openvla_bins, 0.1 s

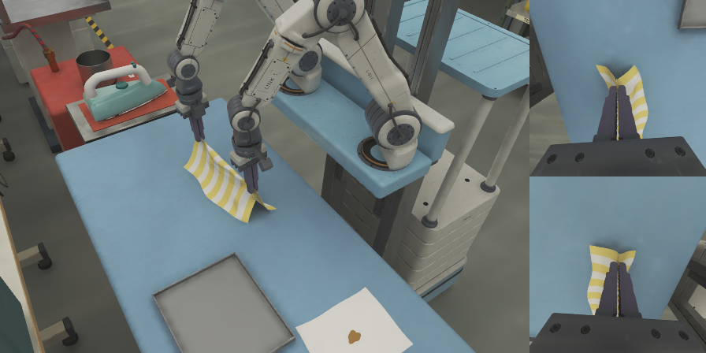R -189 -116 1272, 6 67 74, 79 -48 38, 2. L -31 28 1126, 6 68 73, -79 48 -38, 2. Camera 1745, 0 -71 -70

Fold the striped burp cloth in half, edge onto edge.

120 116 129 135 129 118 0 125 113 132 135 129 118 0
